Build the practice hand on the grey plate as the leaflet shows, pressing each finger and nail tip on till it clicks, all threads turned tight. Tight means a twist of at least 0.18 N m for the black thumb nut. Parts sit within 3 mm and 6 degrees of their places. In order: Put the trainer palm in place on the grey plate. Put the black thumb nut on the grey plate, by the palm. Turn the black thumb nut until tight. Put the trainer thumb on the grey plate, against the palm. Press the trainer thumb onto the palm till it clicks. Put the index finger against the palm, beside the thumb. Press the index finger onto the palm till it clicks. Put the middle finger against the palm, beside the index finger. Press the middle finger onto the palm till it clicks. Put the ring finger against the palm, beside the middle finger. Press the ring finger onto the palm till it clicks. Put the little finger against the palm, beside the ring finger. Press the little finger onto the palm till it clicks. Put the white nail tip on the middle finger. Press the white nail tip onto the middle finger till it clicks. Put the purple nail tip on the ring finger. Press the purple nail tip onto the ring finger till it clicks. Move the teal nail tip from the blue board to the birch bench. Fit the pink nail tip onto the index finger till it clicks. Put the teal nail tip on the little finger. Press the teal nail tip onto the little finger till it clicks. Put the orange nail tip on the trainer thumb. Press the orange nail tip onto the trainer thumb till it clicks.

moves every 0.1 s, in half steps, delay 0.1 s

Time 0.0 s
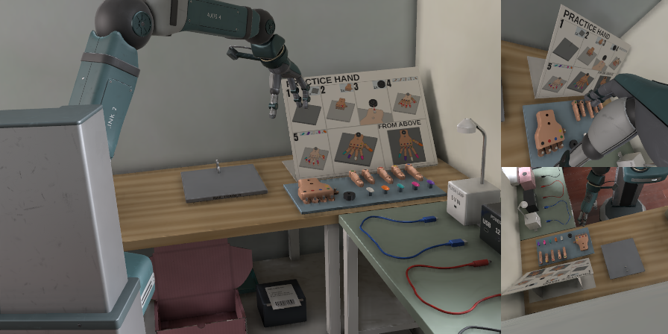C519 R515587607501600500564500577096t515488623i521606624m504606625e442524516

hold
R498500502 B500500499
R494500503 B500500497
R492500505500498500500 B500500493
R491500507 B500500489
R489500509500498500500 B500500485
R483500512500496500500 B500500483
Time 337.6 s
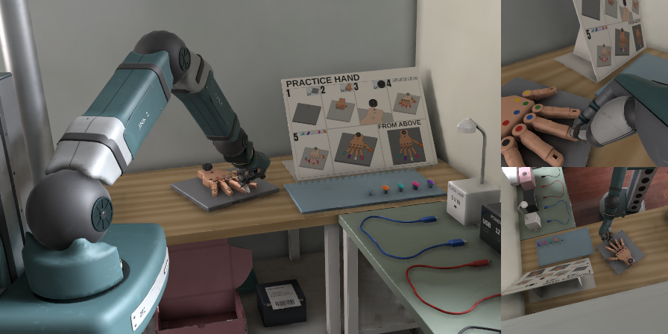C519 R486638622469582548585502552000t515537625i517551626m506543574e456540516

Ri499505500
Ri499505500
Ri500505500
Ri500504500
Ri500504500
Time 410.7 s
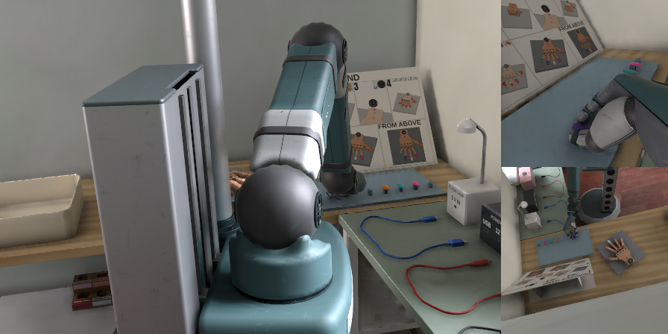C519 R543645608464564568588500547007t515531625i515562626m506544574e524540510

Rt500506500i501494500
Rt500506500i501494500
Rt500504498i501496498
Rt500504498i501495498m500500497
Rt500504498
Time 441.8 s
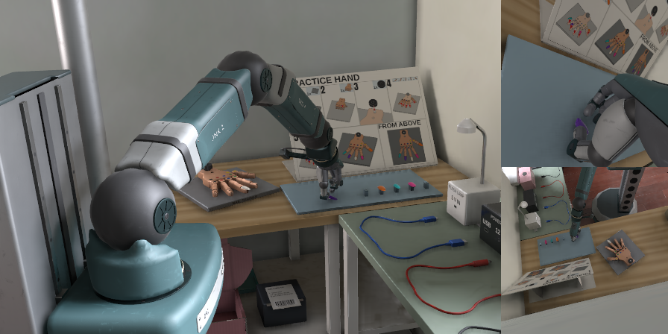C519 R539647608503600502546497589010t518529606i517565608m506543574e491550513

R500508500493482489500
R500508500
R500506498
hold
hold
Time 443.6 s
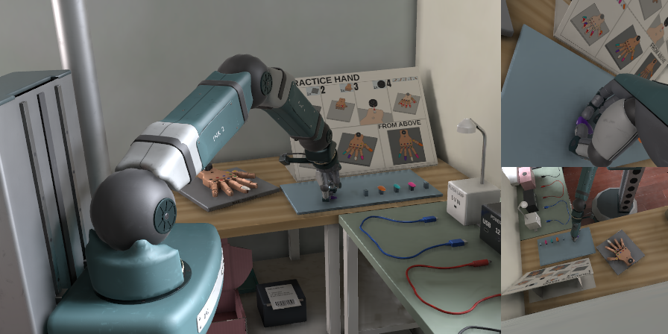C519 R540648608508600499539498592002t517534606i518557608m507543571e491552513

Rm500500497
Ri500498499
hold
hold
hold
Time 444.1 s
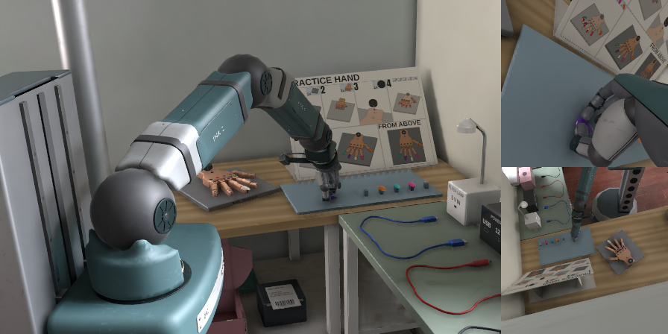C519 R540648608508600499539498592001t517534606i519556607m507543568e491552513

hold
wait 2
R500498500498500500500
R500498500496500502500
R502498502490500505500
R502498502487500507500
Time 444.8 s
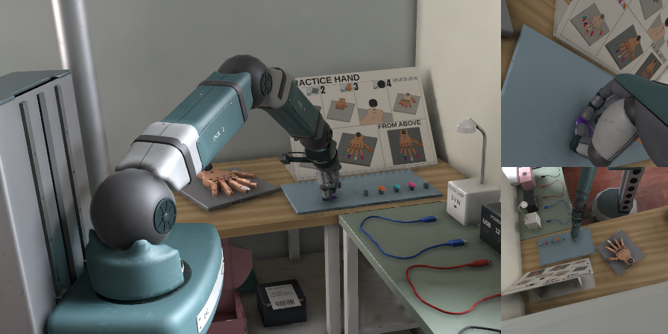C519 R540648608506600497539500592001t517534607i519556607m507543568e492553514

R502500502485500507500
R500500500485500507500
R500500500487500507500
R500500500489500507500t500502499i500498500
hold
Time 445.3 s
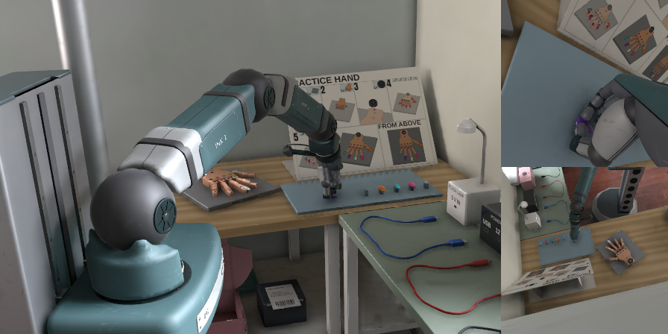C519 R540648607500599485539514591001t517534607i519556607m507543568e493561515

hold
hold
hold
hold
R500498500t501503498
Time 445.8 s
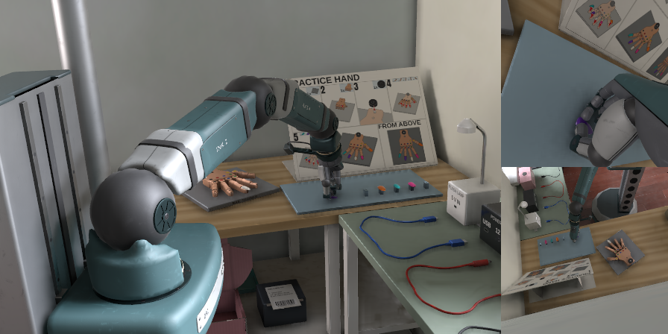C519 R540648607499598483539516591001t517534607i518556608m507543568e493562516

hold
R500496500
hold
hold
R500498500
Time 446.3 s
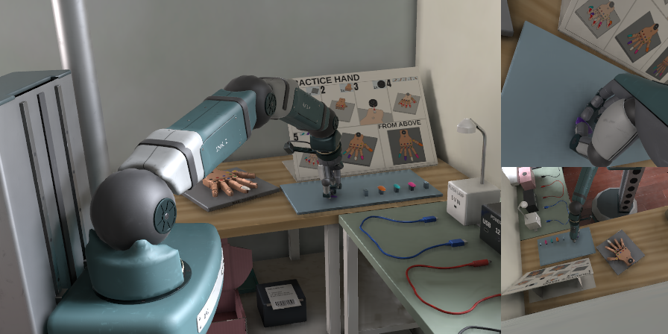C519 R540648608499598483539516591000t518535606i518556608m507543568e493561516

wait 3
R500492498
R502482498502502500500
R508470497504508502500
R516464495508514503500
R524470494512522505500
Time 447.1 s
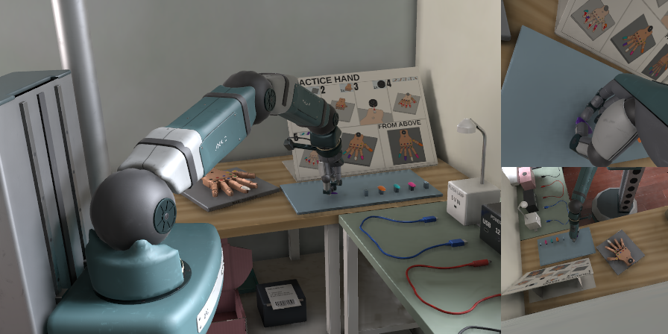C519 R541643607498599485542515590000t518535606i518556608m507543568e493557514

R529478491518528504500
R533486489521532506500
R537488489523534508500
R537490489523534508500
R537490489525534508500
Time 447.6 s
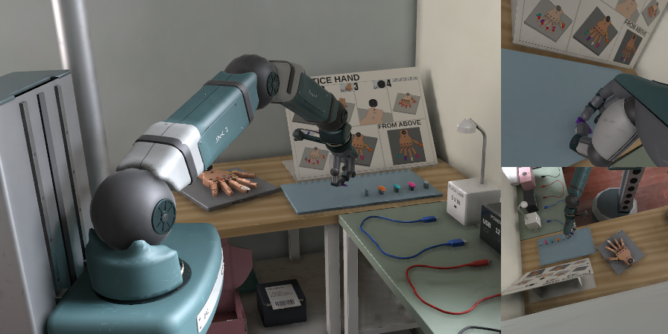C519 R548639606490599503563504577000t518535606i518556608m507543568e495550510

R537488489525534508500
R539488489525532510500
R539490489527532510500
R535490489527530510500
R531490489525526508500
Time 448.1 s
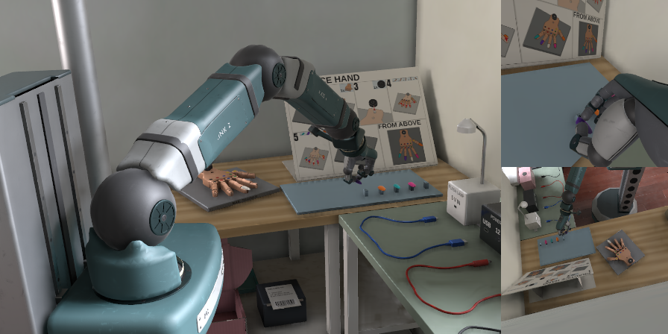C519 R557636604487595529583495555000t518535606i518556608m507543568e498546506

R527494492521522508500
R522496494515516507500
R516496495510512505500
hold
R504500498502502500500
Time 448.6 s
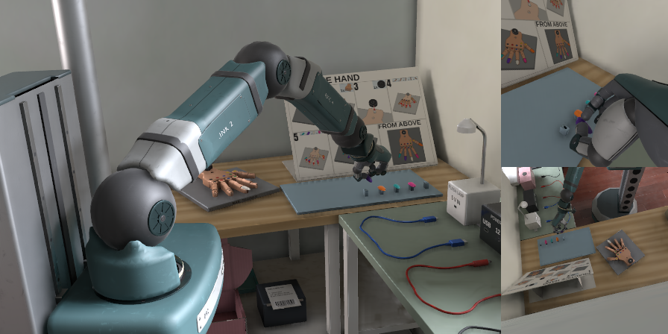C519 R563634603487589544591493541000t518535606i518556608m507543568e500546505

hold
hold
B499500500
B492500500
B479500499
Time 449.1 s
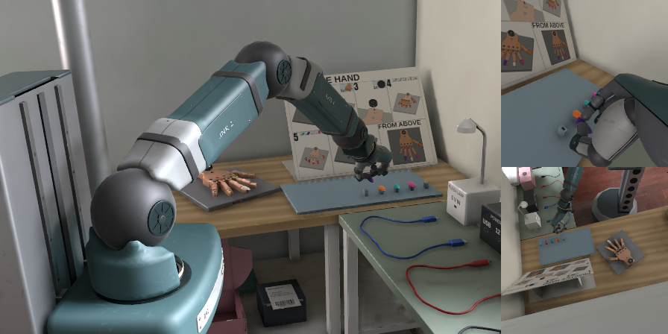C519 R563634603487589545591492541000t518535606i518556608m507543568e499546505

B464500496
B452501493
B443501492
B438501494
B437501496
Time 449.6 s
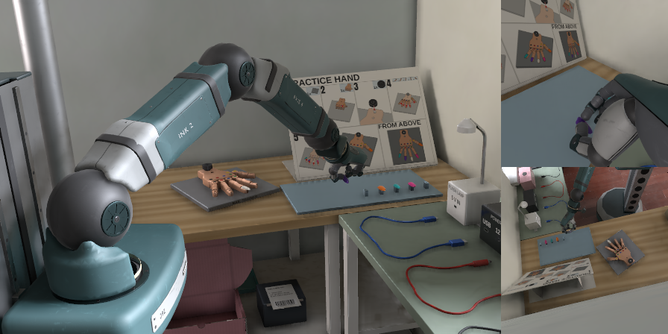C519 R543634605488589545591493540000t518535606i518556608m507543568e475546507

B441501496
B449501497
B461501498
B475500500
B488500501
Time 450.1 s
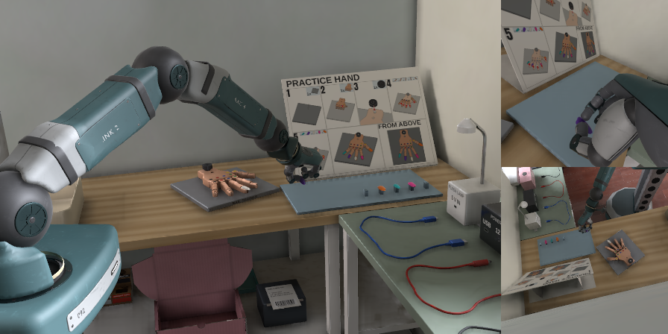C519 R519634606489589545592492539000t518535606i518556608m507543568e453546509

B489500502
B478500502
B462500503
B449500503
B441500503
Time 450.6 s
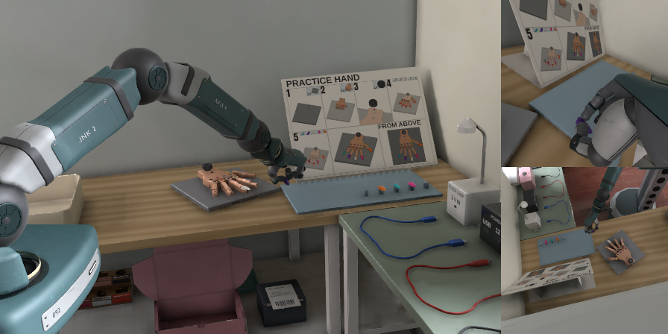C519 R506634609488589545592492539000t518535606i518556608m507543568e438546512

B437500503
B438500504
B443500504
B452500503
B464500502
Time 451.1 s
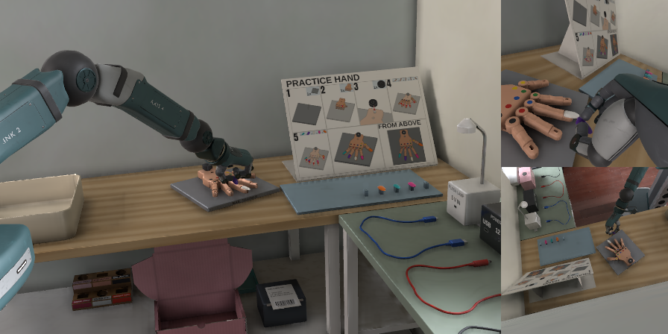C519 R474634614488589545591492540000t518535606i518556608m507543568e408546516

B479500501
hold
hold
R500500500
hold
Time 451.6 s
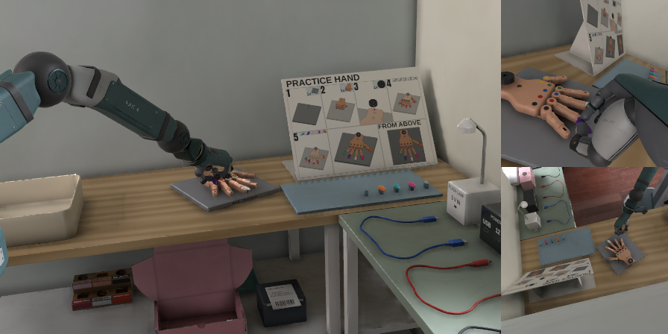C519 R467634615488589545591492540000t518535606i518556608m507543568e403546517

hold
hold
R514506501500502500500
R530514503500504500500
R547522506500506500500
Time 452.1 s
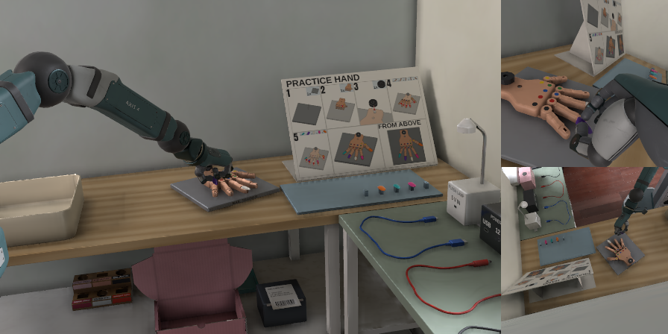C519 R468635615488589545591492540000t518535606i518556608m507543568e404548517

R551524506500506500500
R541518505
R526510502502504500500
R512504501
hold
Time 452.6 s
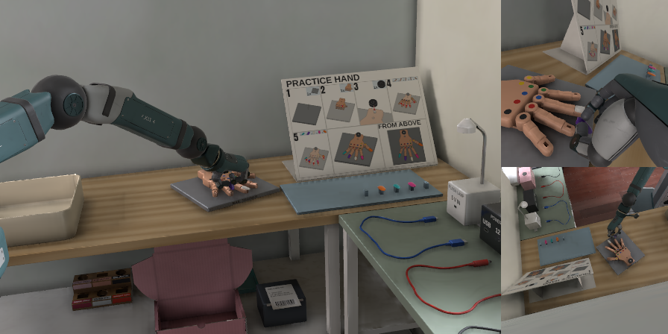C519 R477639617489588545593493536000t518535606i518556608m507543568e408557518

hold
R500498498
hold
R498502502
R495506508502500500500
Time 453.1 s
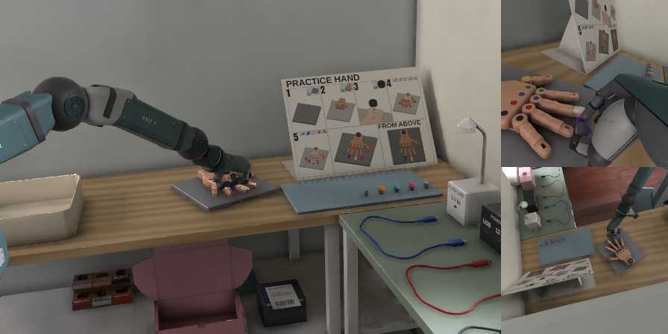C519 R478639617489588546593493536000t518535606i518556608m507543568e408558518

R493510511
R495510510502500500500
R497508508
R497506508
R499504506
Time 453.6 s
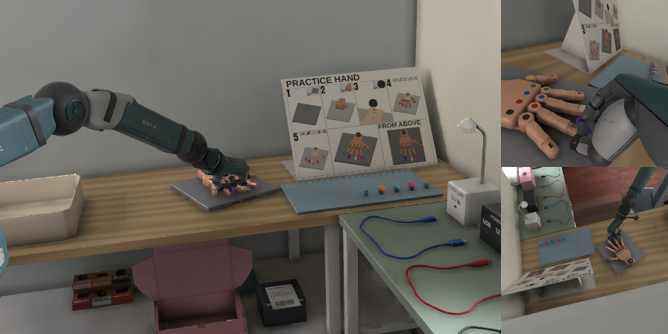C519 R476642619489588547593492536000t518535606i518556608m507543568e407560519

R498504502
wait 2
R500500500
hold
R500500500500500500500
hold
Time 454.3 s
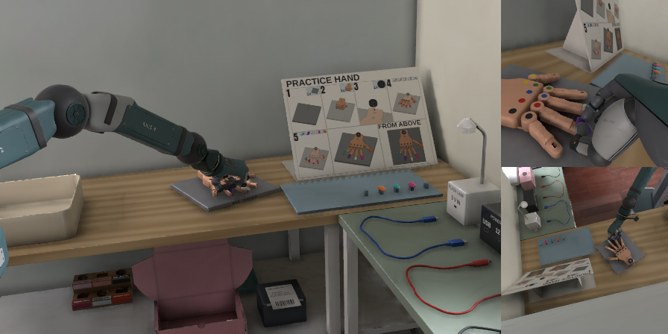C519 R476642620489588547593492536000t518535606i518556608m507543568e407561520

hold
hold
R500500500
R500502500
R500504500
hold
hold
R500500500
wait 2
R500500500
R500502500
hold
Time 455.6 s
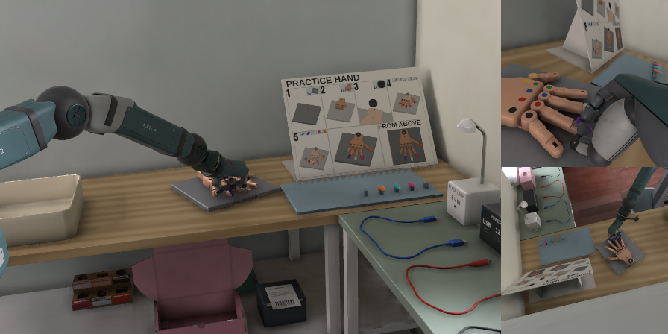C519 R476643620489588547593492536000t518535606i518556608m507543568e407562520

R500502500
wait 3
R500504500
hold
R502504500
hold
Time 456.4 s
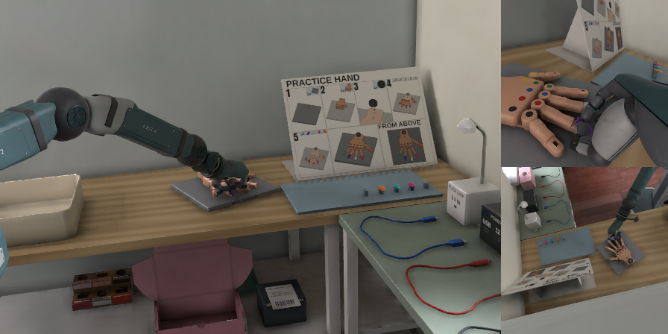C519 R476644620489588547593492536000t518535606i518556608m507543568e407563520

R504502500t500502500i501497499
Rt500503499i501496498m500501499
Rm500501498
R504504502t500504499
Rm500500498
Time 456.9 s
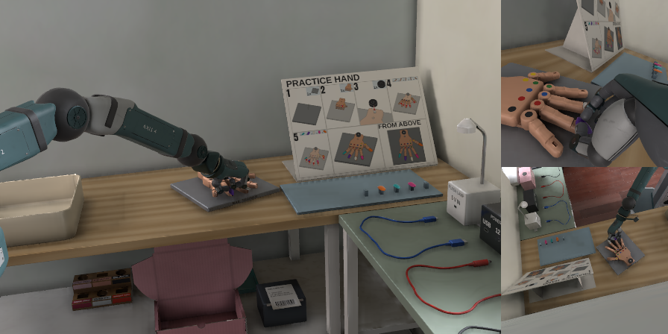C519 R476644620489588547593492536001t518534606i519556608m507544567e408563520

Rm500500498
hold
hold
R502502500
R500502498
R498504498
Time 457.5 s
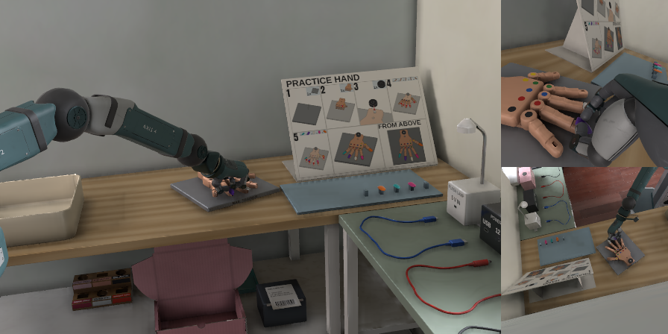C519 R476644620489588547593492536001t518534606i519556608m507544565e407562520

R496504498
hold
R496504498
hold
hold
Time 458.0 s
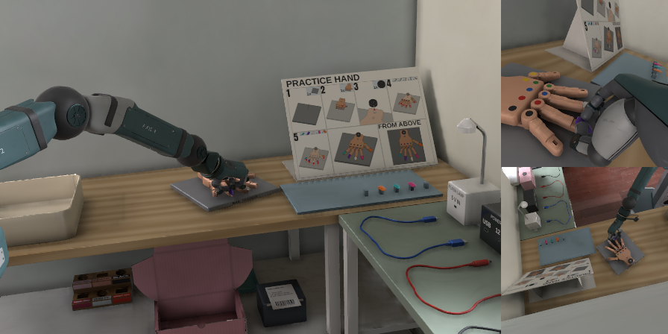C519 R476644620489587547593492536000t518536606i519557608m507544565e407562520

hold
R500504500
R502504500t500502499
hold
R500506502m500500501
Rt500502499
R498506502
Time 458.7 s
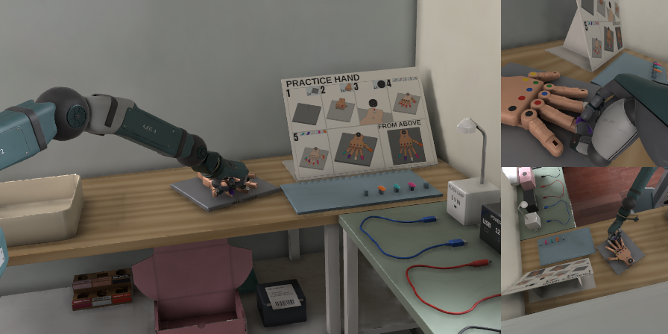C519 R476644620489587547593492536001t518535606i519556608m507544565e407563520

Rm500500501
R498506502
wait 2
R500504502
R500502502
hold
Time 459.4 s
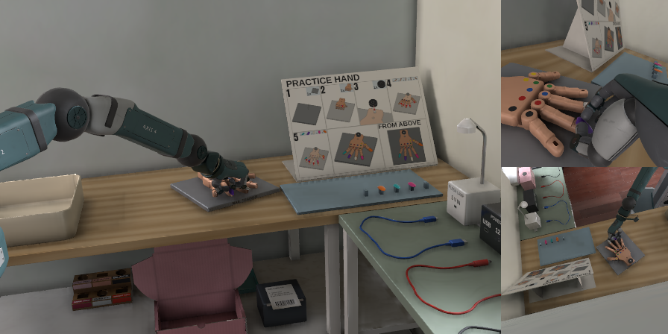C519 R476644620489588547593492536001t518535606i519556608m507544566e407563520

Rm500500501
R498502500
hold
hold
R500500500
hold
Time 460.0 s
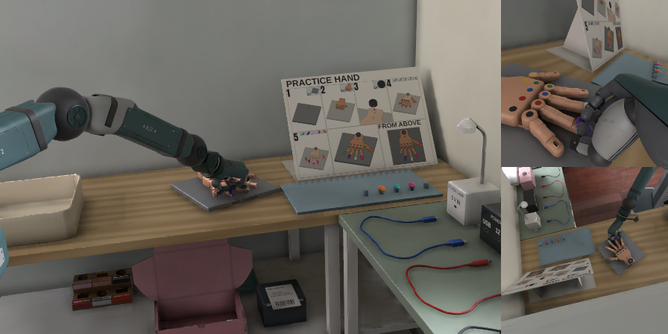C519 R476644620489588547593492536001t518535606i519556608m507544567e407562520

hold
hold
Ri500497499
Rt500501500i500499500
R498502500t500499500i500501500
Rt500498500i500502500
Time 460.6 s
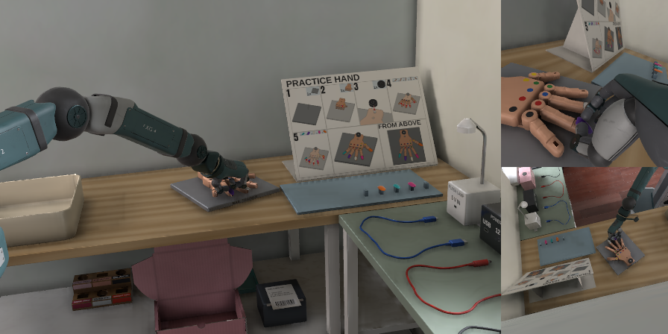C519 R476644620489588547593492536001t518535606i519556608m507544567e407562520

hold
hold
R500502502
R500500502t500501500
hold
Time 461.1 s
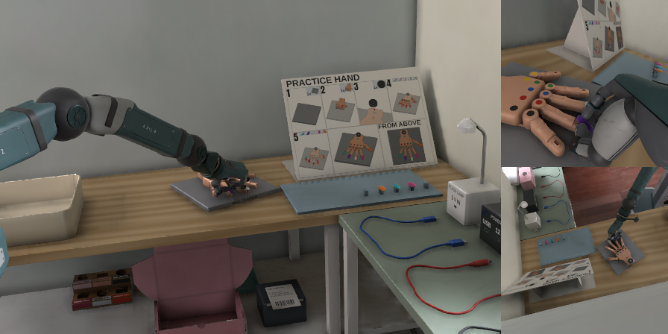C519 R476644621489588547593492537003t518533606i519559608m507544567e407563520

hold
Rt500501500
hold
hold
R500498500i500499499
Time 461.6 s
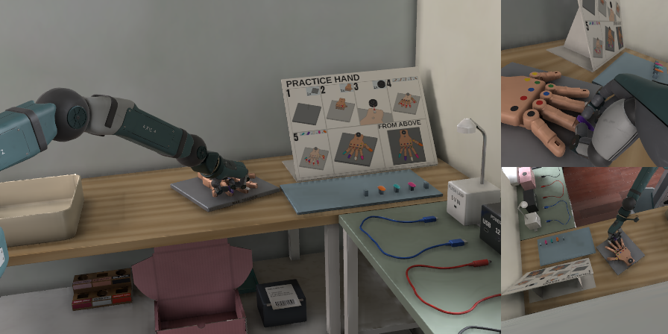C519 R476644621489588547593492537003t518534606i519559608m507544567e407563520

R500496498
R500494498502500500500
R500494498504500498500
R500498498509500491500i500502500m500500502
R500500498515498485500m500499503
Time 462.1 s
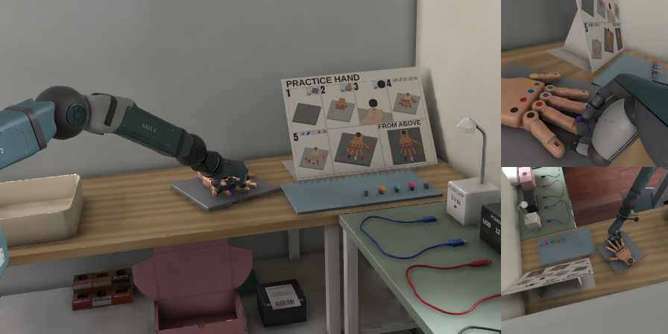C519 R476643620490587549593490536002t518534606i519558607m507544567e407561520

R500500496519498482500m500499504
R498498498520498480500
R498500498520498480500m500500502
R498502498519498482500m500500502
R498502498517500484500
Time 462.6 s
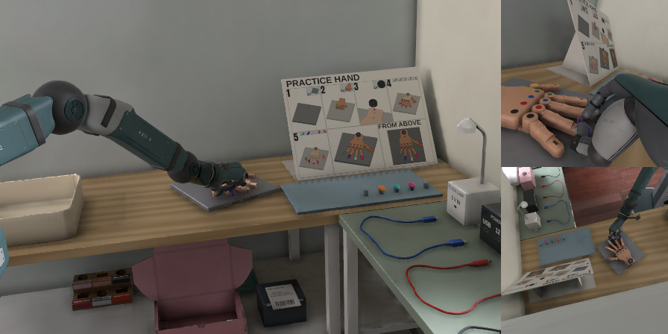C519 R476642620502578562589470535002t518535606i518560608m507543572e407560519

R498500498513500489500m500500502
R498500500507500493500
R500500500
hold
hold
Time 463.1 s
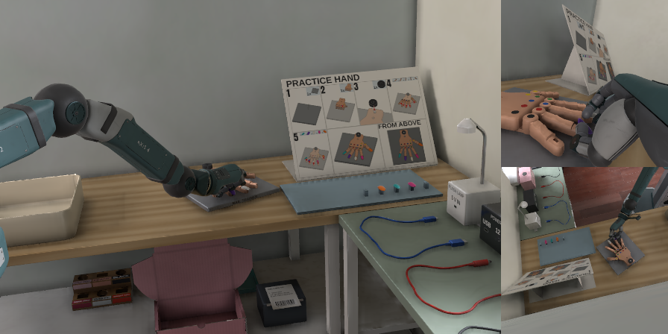C519 R476642620508573568586461532002t518535606i519560608m507543574e407561520

hold
hold
hold
hold
R500500498506504505500
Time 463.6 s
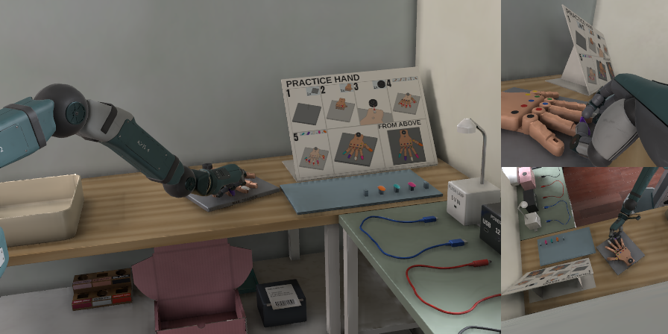C519 R476642620507573568586461532002t518535606i518560608m507543574e407561520

R500502498513506513500
R500504498516508517500
R500504498514508517500
R500502498509506511500
R500502498
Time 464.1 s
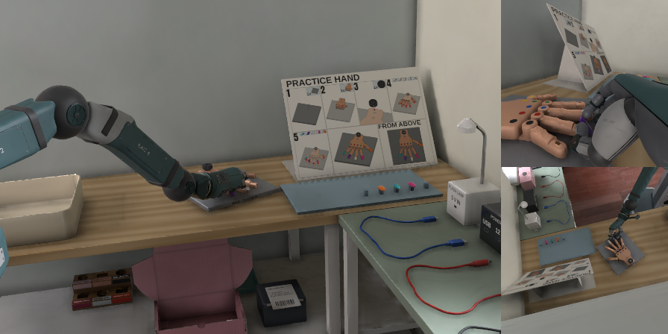C519 R476643620503566575592469523002t518535606i518560608m507543574e407562520

hold
hold
hold
hold
hold
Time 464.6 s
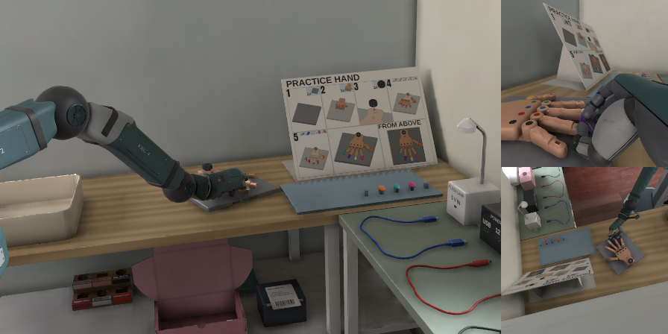C519 R476643620503566575592469523002t518535606i518560608m507543574e407562520

R500498500
hold
hold
hold
hold
R500500502
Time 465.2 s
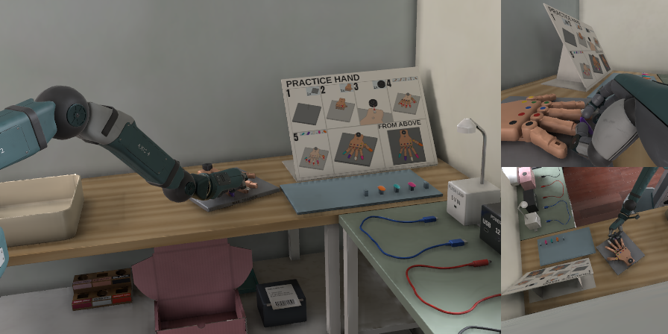C519 R476643620503566575592469523002t518535606i518560608m507543574e407562520

hold
R498500502
hold
hold
hold
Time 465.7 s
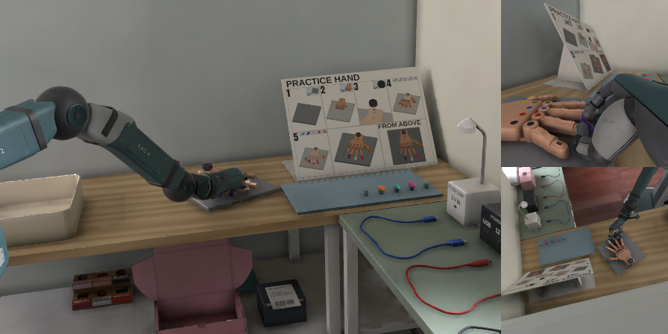C519 R476643621503566575592469523002t518535606i518560608m507543574e407562520

hold
R500498500
hold
R500498500
R500498502500500500500
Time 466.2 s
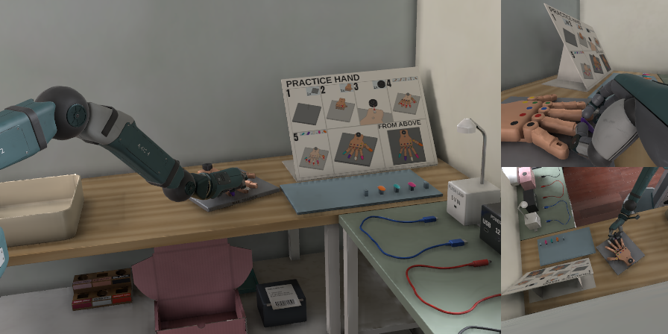C519 R476643621503566575592469523002t518535606i518560608m507543574e407562520

hold
hold
R500500500
R500502500
hold
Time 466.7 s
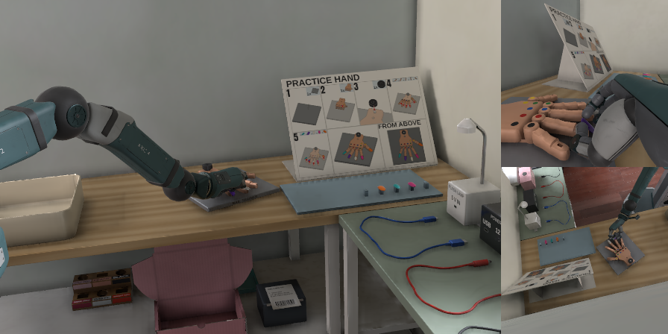C519 R476643621503566575592469523002t518535606i518560608m507543574e407562520

R500502500
hold
hold
Rt500500501
hold
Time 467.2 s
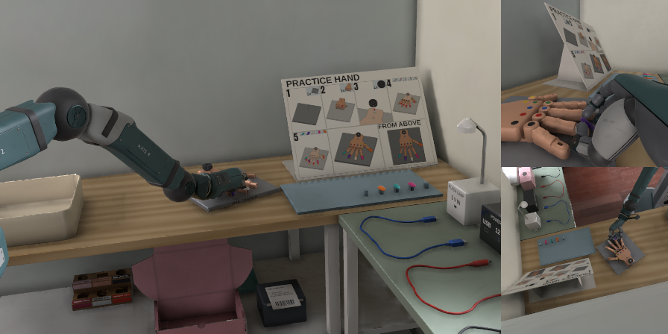C519 R476643621503566575592469523002t518535606i518560608m507543574e407562520

Rt500499501
hold
hold
hold
hold
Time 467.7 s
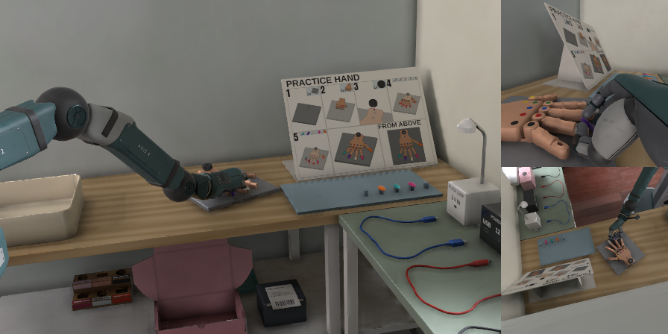C519 R476643621503566575592469523002t518535606i518560608m507543574e407562520

hold
R498500500
hold
R500498498t499499501
R500498496
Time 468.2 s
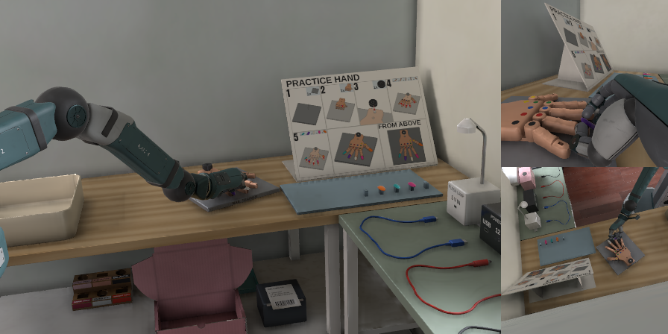C519 R475643621503566575592469523002t518534607i518560608m507543574e407562520

R501498494
Rt500500499
R502500496
hold
R502500496
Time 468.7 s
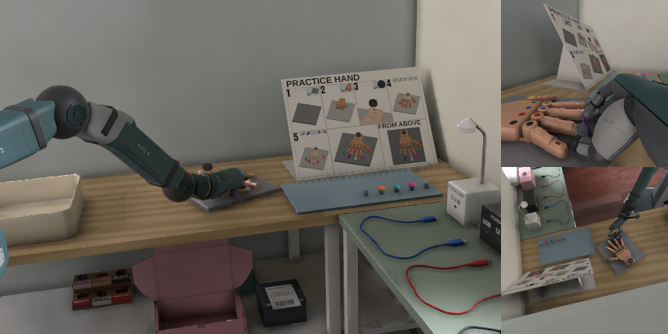C519 R476643620503566575592469523003t517534606i518560608m507543574e407561520

hold
hold
hold
R500500498t500492501i499508500
R500500498500500498500
